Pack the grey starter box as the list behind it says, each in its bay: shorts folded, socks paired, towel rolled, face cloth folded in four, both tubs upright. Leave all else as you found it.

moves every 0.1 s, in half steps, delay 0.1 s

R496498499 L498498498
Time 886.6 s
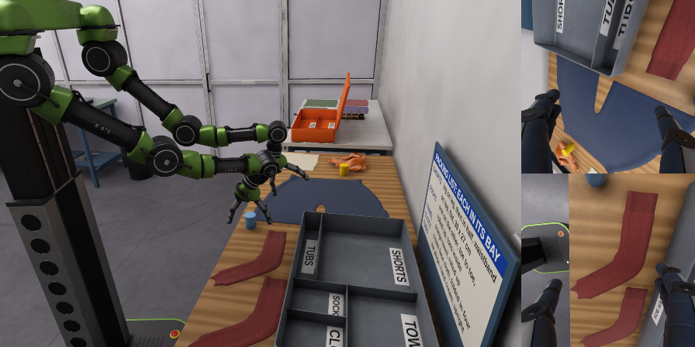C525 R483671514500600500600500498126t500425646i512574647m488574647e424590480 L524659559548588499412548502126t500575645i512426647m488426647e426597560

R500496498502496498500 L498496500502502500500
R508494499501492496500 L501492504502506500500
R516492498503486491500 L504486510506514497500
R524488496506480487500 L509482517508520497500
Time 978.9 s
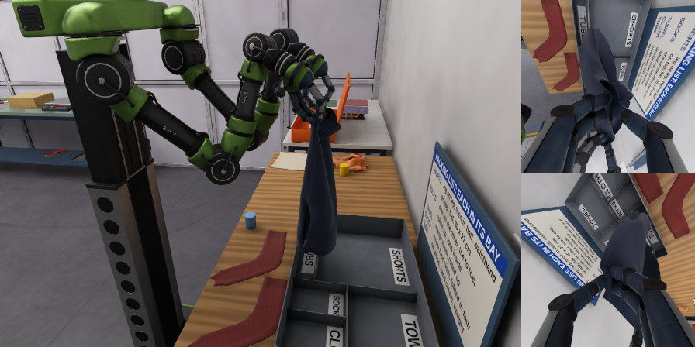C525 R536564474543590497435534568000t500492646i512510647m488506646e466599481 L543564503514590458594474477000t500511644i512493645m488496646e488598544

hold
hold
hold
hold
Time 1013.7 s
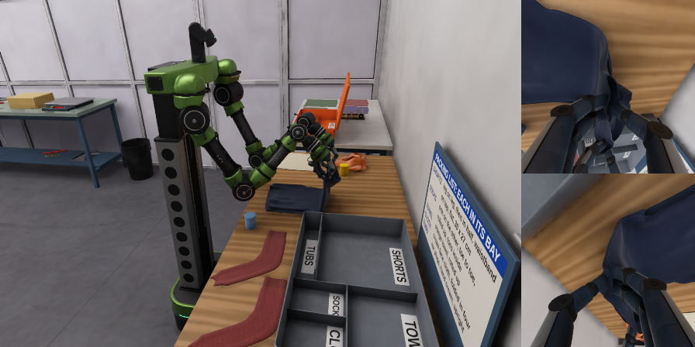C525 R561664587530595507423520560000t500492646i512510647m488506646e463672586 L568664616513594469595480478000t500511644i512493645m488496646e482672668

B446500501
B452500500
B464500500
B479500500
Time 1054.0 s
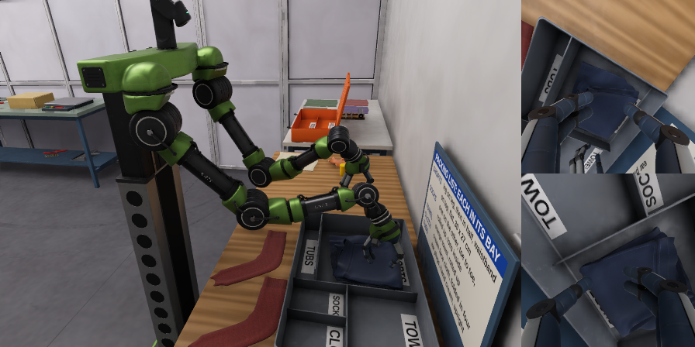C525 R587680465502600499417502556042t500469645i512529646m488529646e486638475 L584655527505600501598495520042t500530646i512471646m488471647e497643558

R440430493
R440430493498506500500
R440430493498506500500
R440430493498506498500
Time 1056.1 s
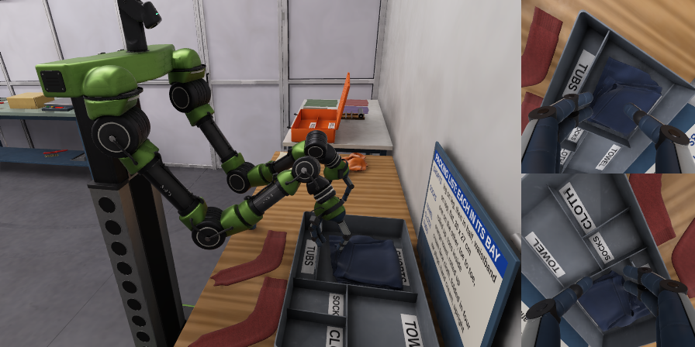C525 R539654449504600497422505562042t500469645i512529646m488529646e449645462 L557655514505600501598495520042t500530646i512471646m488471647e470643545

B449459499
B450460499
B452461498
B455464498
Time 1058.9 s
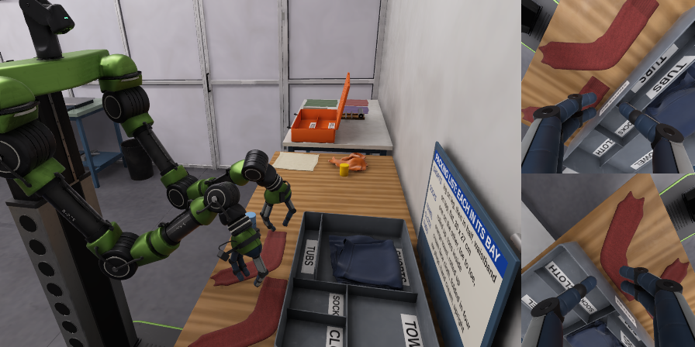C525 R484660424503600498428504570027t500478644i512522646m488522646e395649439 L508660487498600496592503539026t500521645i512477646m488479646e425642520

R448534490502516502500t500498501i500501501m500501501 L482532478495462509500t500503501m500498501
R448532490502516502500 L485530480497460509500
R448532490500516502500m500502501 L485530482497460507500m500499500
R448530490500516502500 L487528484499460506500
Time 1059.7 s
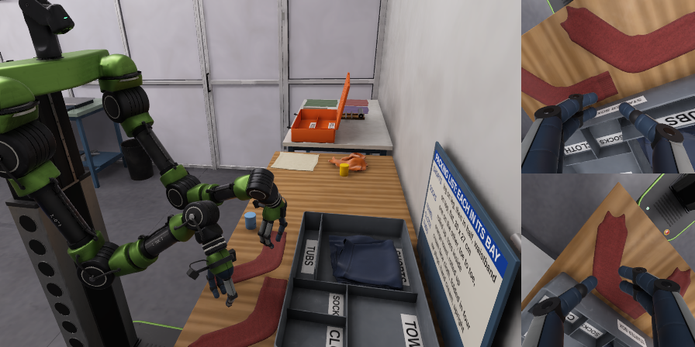C525 R466672420501600500444501583029t500476645i512523647m488523647e378655439 L504672480494600492562510578030t500524646i512477646m488477647e426640516

R444524493500516502500 L491524491506460499500
R444522493500516500500 L491524493508460497500
R444522493500518500500 L491524497508462497500
R446520492500516502500 L490520500508464497500
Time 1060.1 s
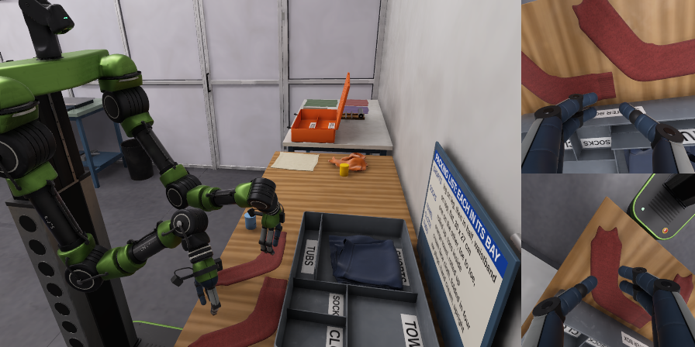C525 R456676418501600500453500588029t500476645i512523647m488523647e369658439 L502676479497600495541506591030t500524646i512477646m488477647e427638514

R450518494500514502500 L490516502508468497500
R459514496500512500500 L492512501508476497500
R469510497500510500500 L496508503506486497500
R482504499
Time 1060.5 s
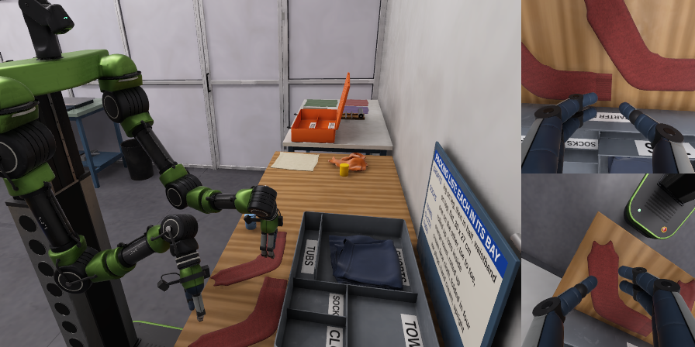C525 R449679417501600500460500592029t500476645i512523647m488523647e363659439 L501679479500600499526501597030t500524646i512477646m488477647e427637512

hold
L498500502
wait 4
R498500502
hold
hold
R500510500 L498508500
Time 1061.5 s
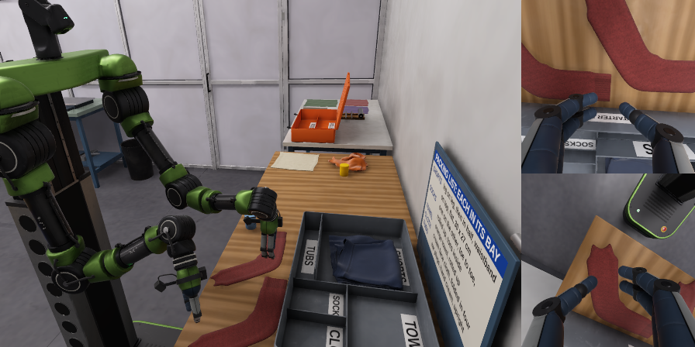C525 R448680417500600500461500592029t500476645i512523647m488523647e362659439 L501679479500600499526501597030t500524646i512477646m488477647e427637512

R500520498 L500520500498498500500
R499536496500502500500 L500538498
R499548496 L502548498
R501560494500504500500 L503560495498498500500
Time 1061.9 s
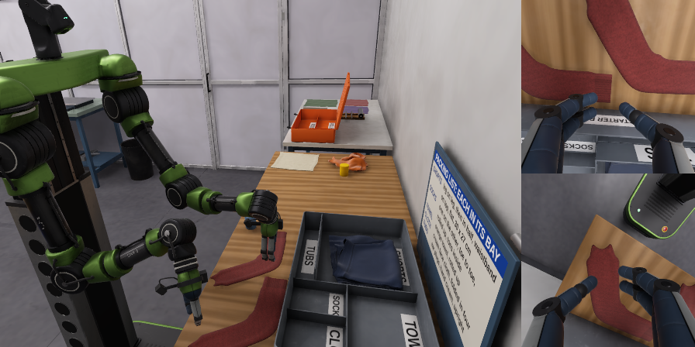C525 R448684417500600500462500592029t500476645i512523647m488523647e360659439 L502684479499600499525501597030t500524646i512477646m488477647e427637512

R501566492500504500500 L503566495
R501570492502504500500 L505570495498498500500
R501570492502504500500 L503570495498498498500
R501566494 L503566495498498498500
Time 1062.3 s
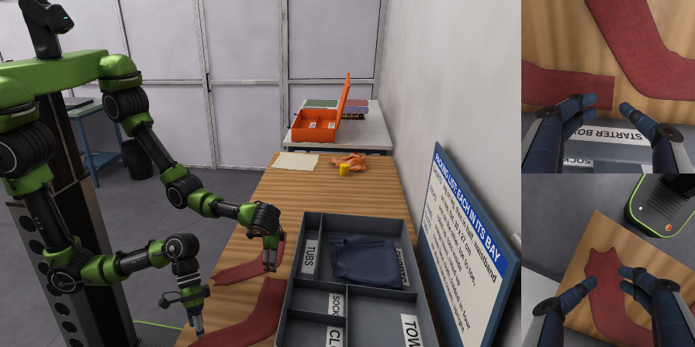C525 R449696415500600501464499593029t500476645i512523647m488523647e358659440 L503696478499600498524502597030t500524646i512477646m488477647e428636511

R501560494500504500500 L503560495498498498500
R499548496 L502546498498498500500
R499534496 L500534500
R500518498 L500518500
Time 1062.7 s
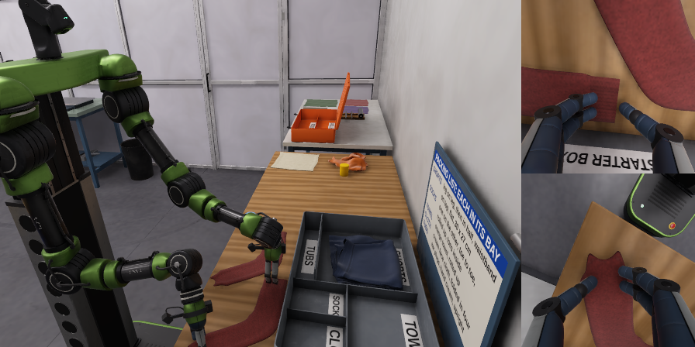C525 R449707414499600501466498594029t500476645i512523647m488523647e358659439 L503707477499600497522503597030t500524646i512477646m488477647e430634510

hold
hold
R498500502
hold
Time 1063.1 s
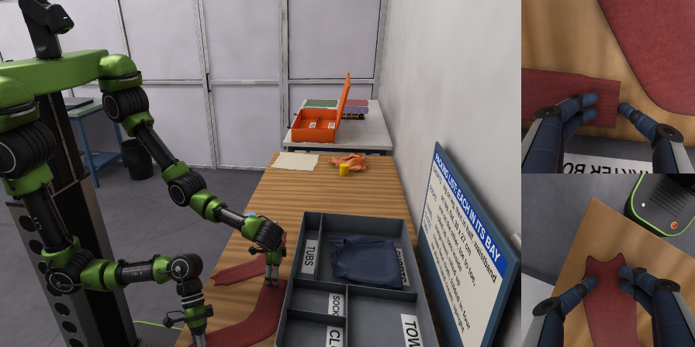C525 R449708414499600501466499594029t500477645i512523647m488523647e358659439 L503708476499600497522503597030t500524646i512477646m488477646e431633510

Rt500499501
hold
Rt500504500i500494500m500495500 L498500500t500495500i500504500m500505500
Rt500505500 L498500498498500500500
Rt500506500m500495500 L497500496t500495500
Rt500505500i500494500m500494500 L497500496498500500500t500495500i500504500m500505500
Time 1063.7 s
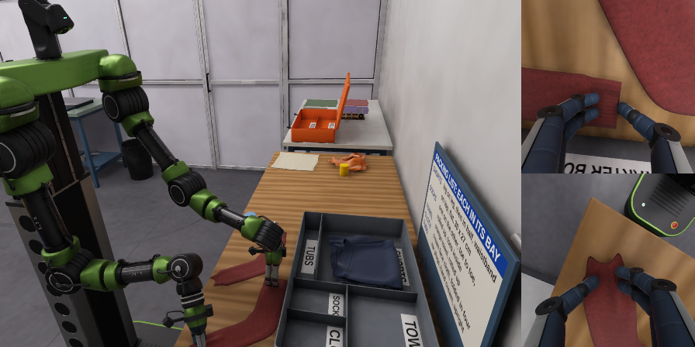C525 R449708414500600501466499594020t500480646i512518647m488519647e358659439 L503708476499600496522504597022t500520646i512480646m488481647e431633510

Rt500505500i500494500m500495500 L497500496498500500500t500495500i500504500m500505500
Rt500505500i500494500m500494500 Lt500495500m500505500
Rt500505500i500494500m500494500 L497500496498500500500t500495500i500504500m500505500
Rt500505500i500494500m500494500 L497500496498500500500t500495500i500504500m500505500
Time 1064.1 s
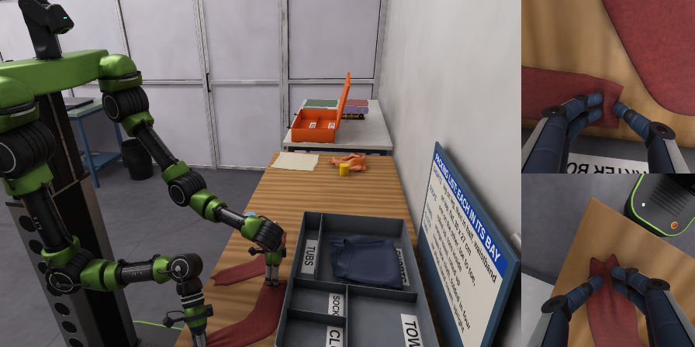C525 R449708414500600501466499594009t500486646i512511647m488513647e358659439 L503708475499600495522505597012t500514646i512484646m488486647e431633510

Rt500505500i500494500m500494500 L497500496t500495500m500505500
Rt500505500i500494500m500494500 L495500497498500500500t500495500i500504501m500505500
Rt500505500i500494500m500494500 Lt500495500i500504501m500505500
Rt500506500i500494500m500494500 L498500498498500500500t500495500i500504500m500506500
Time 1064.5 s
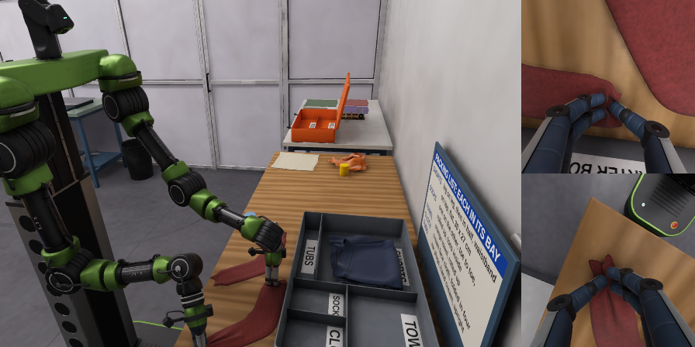C525 R449708414500600501466499594000t500491646i512506647m488507647e358659439 L503708474499600494522506597002t500509646i512489647m488491647e431633510

R498502500t500506499i500494499m500493499 L498500498498500500500t500495500i500506500m500506500
Rt500503499i500497499m500497499 Lt500494500i500506500m500506500
Rt500513494i500489495m500489495 Lt500494499m500507499
Rt500522488i500482491m500482491 Lt500498499i500507499m500507499
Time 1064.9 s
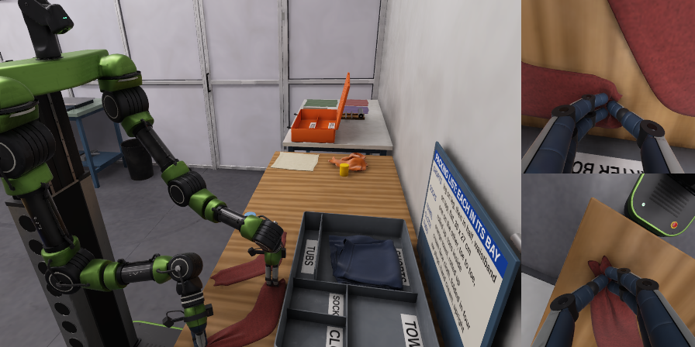C525 R449708414500600501466499594000t500492647i512504648m488505648e358659439 L503708474499600493522507597000t500507647i512492648m488493648e431633510

Rt500528483i500477487m500478488 Li500508498m500503498
Rt500526484 L498504502t500486493i500510495m500511495
Lt500476488i500516492m500517491
Ri500479488 Lt500470482i500520488m500522488
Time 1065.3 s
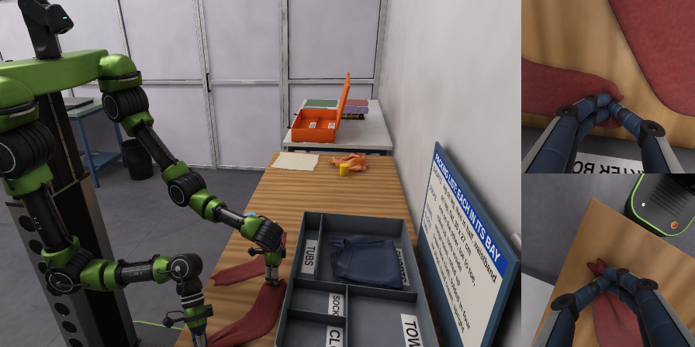C525 R449708414500600501466499594000t500494645i512502647m488504647e358659439 L503708474499600493522507597000t500506646i512494647m488496647e431633510

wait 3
R498492500 L498494502
R498484502 L498484500
R498472502 L498472500
R500464502 L498464500t500474484
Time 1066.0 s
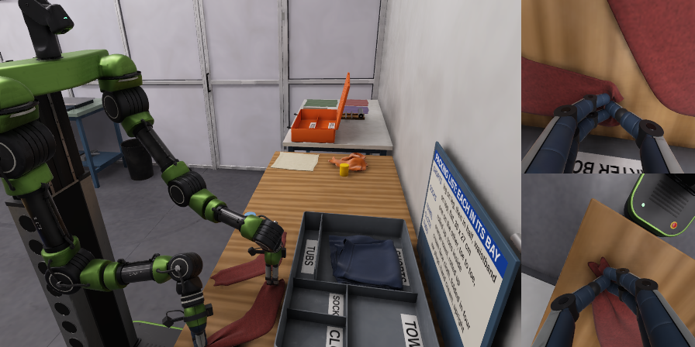C525 R449707414499600501466499594000t500495645i512502647m488504647e358659440 L503707474498600493522507597000t500505646i512494647m488497647e430634510

R498460502 L496460501
R498460502 L498460500
R498466502 L498464500
R500472502 L498470500
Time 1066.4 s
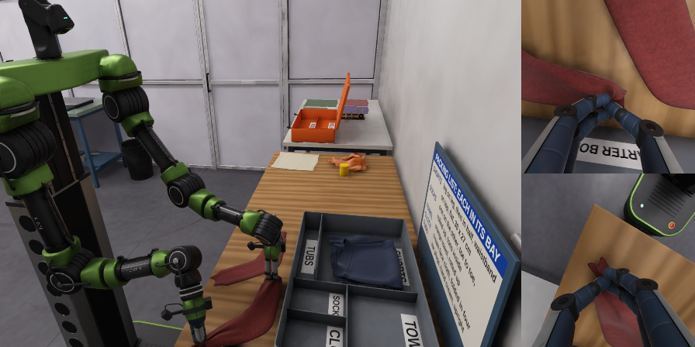C525 R449700414500600501466499594000t500495645i512502647m488504647e359659439 L503700473499600493522507597000t500505646i512494647m488497647e429635510

R500482500
hold
R498496500 L498496502
hold
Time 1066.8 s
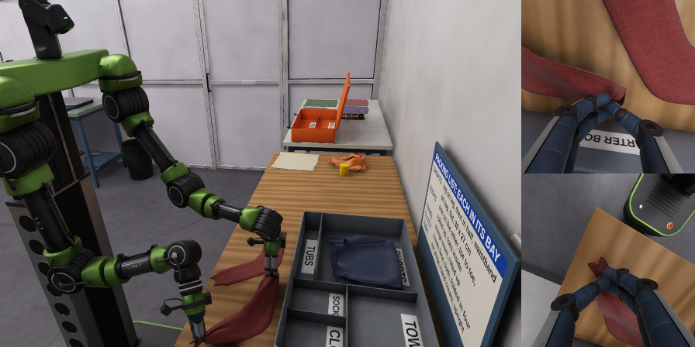C525 R449697414499600501466499594000t500495645i512502647m488504647e359659439 L503697473499600493522507597000t500505646i512494647m488497647e429635510

hold
hold
R500496510 L500494510
R501490522 L501490522
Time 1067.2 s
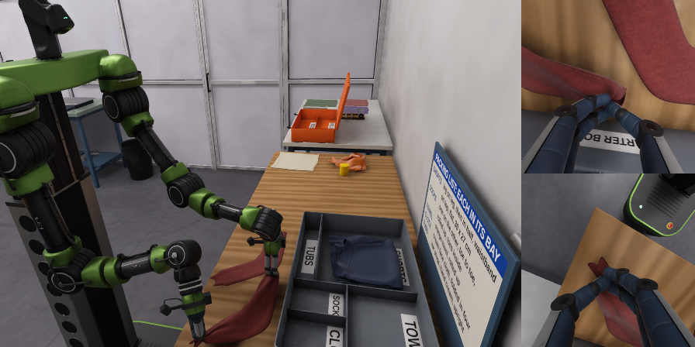C525 R449697414499600501466499594000t500495645i512502647m488504647e359659439 L503697474499600493522507597000t500505646i512494647m488497647e429635511

R506482536 L504484538
R507478545 L505478548
R511474557 L507474558
R510474563 L508474566
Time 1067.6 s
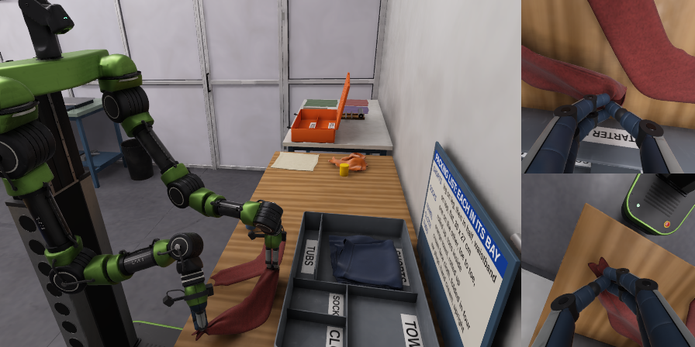C525 R451694421500600501466499594000t500495645i512502647m488504647e361659440 L504693481499600493522507597000t500505646i512494647m488497647e428638515

R511480569 L509480571
R511486571 L511486573
R513492571 L509494573
R513496571502498500500 L510496575
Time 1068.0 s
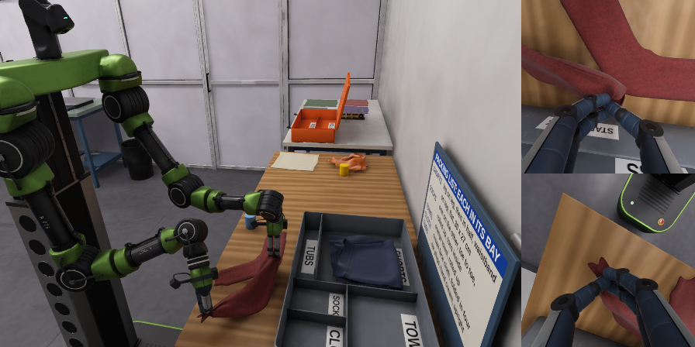C525 R453691434500600501466499594000t500495645i512502647m488504647e364658441 L506691494499600493522507597000t500505646i512494647m488497647e427641521

R511500571 L510498575
R513498573 L512498575
R511498573 L509500573
R511498571500498500500 L511498573
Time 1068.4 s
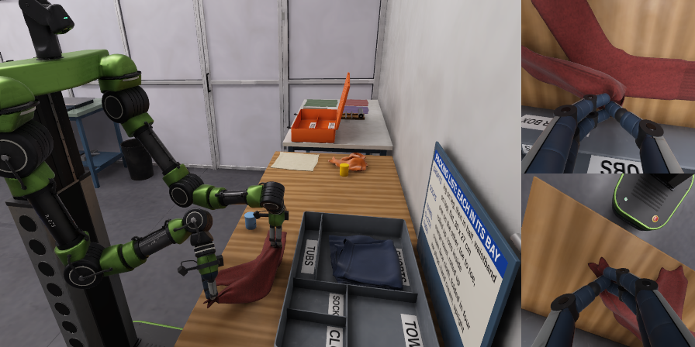C525 R456691447500600501465499594000t500495645i512502647m488504647e368658444 L508691507498600493522507597000t500505646i512494647m488497647e426644527

R511500571 L509498573
R513500571 L510498575
R513498571 L510500575
R513498571502498500500 L511498573
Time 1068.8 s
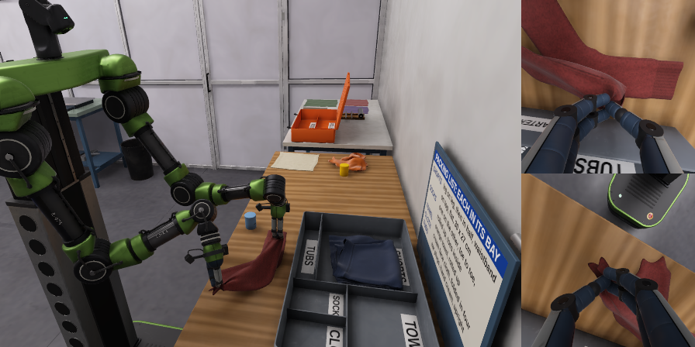C525 R458691459500600501464499593000t500495645i512502647m488504647e373657448 L510691521498600493522507597000t500505646i512494647m488497647e425645533

R511498571 L509498573
R509500571 L509500573
R509506569500498500500 L505506572
R504514564 L502514566
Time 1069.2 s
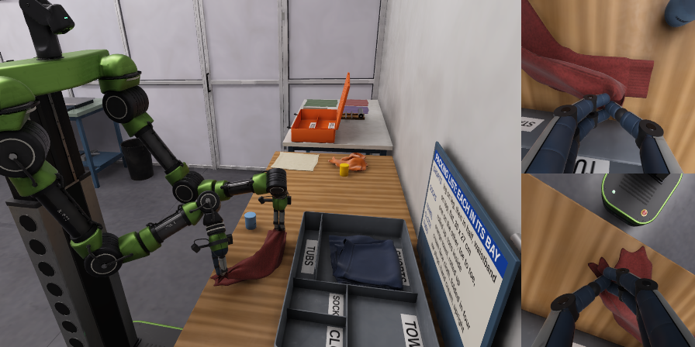C525 R460691472500600501463499593000t500495645i512502647m488504647e378655452 L513691534498600493522507597000t500505646i512494647m488497647e425646538

R496528551 L494528554
R487538534 L485536537
R485538521 L483536521
R485530510502500500500 L486530512
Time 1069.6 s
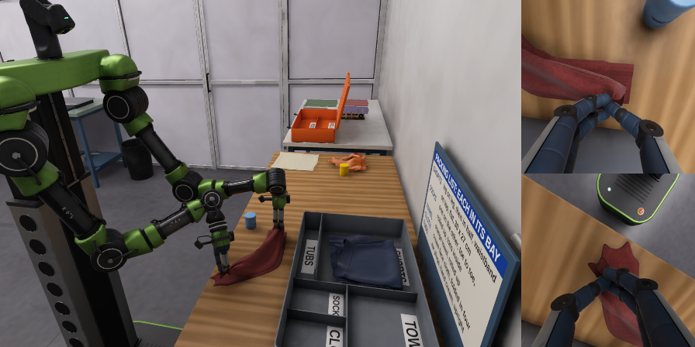C525 R459697480499600501463499593000t500495645i512502647m488504647e378654455 L511697542498600493522507597000t500505646i512494647m488497647e423648541

R491518505 L491518505
R494508501
hold
hold
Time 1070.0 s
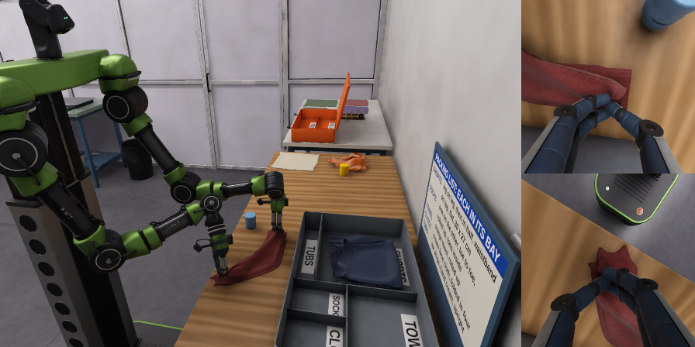C525 R458700481499600501463498593000t500495645i512502647m488504647e377655454 L510700543498600493522507597000t500505646i512494647m488497647e422648541

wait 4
R497498496 L498498498
hold
hold
hold
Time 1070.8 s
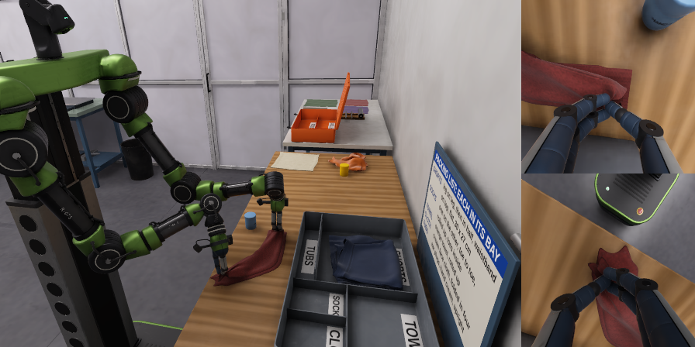C525 R458700480499600501463498593000t500495645i512502647m488504647e377655454 L510700543499600493522507597000t500505646i512494647m488497647e421648541

R496504501 L496502501
R494510503 L496508503
R493518505 L495516505
R491522507 L493520505502500500500
R491524507 L491522507
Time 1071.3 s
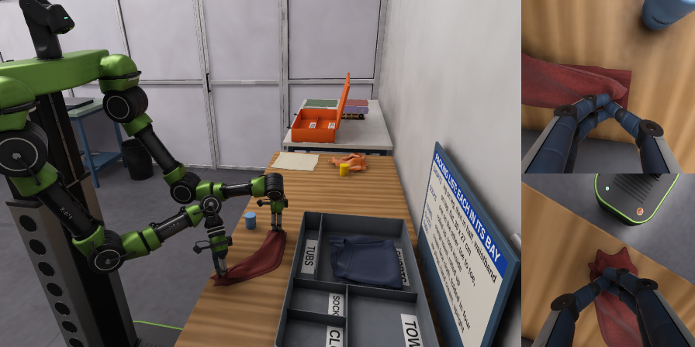C525 R457702481499600501463498593000t500495645i512502647m488504647e376655454 L510702543498600493522507597000t500505646i512494647m488497647e421649542

R491524507 L491522507
R491522505 L493520507
R493518505 L495516505502500500500
R494510503 L496508503
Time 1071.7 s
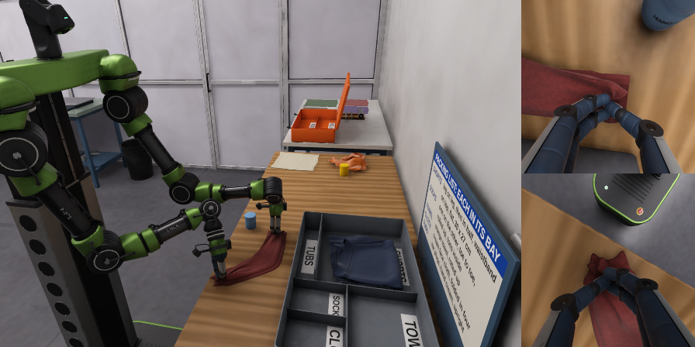C525 R456707483499600501463499593000t500495645i512502647m488503647e375655454 L509706545498600494522506597000t500505646i512494647m488497647e420649542

L496502501
hold
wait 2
R498500498t500521487i500483490m500483490 L498498502t500478486i500518491m500516491
Rt500506495i500498496m500497496 Lt500494494i500504496m500502496
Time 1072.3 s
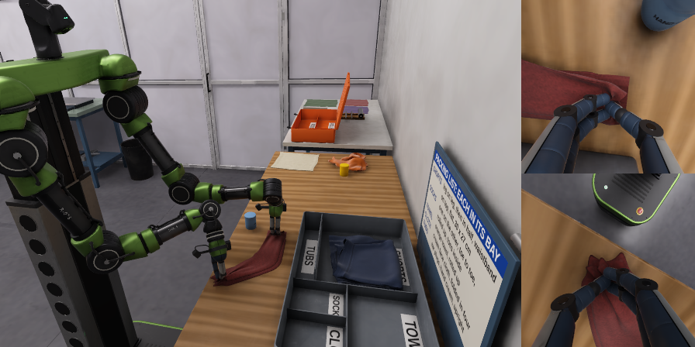C525 R456707483499600501463498593000t500495645i512502647m488503647e375655454 L508707545498600495522506597000t500505646i512494647m488497647e419650542

Rt500488500i500516500m500512499 L501498504t500513499i500489499m500487499
Rt500483501i500520500m500518500 L501498504502500498500t500516500i500483500m500485500
Rt500479502i500521501m500520501 L501498506t500521501i500482500m500479501
Rt500487501i500512500m500513501 L499498504t500513501i500489501m500487501
